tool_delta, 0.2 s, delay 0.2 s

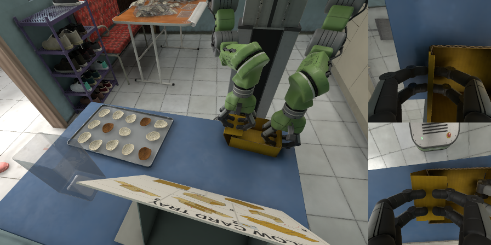R 161 499 443, 0 100 -1, 94 0 -34, 9, tips 18 -13 126, 18 12 125, -18 12 126, -18 -11 126. L 306 543 394, 0 100 0, -94 0 33, 6, tips 18 12 128, 18 -9 128, -18 -10 128, -18 10 128. Base. Camera 555, -4 73 68, 100 5 0

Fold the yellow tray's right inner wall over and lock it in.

R502497513501501500509t500496504i500505505m500505504r500494504 L499501503500500500503t500502501i500499501m500500501r500500501
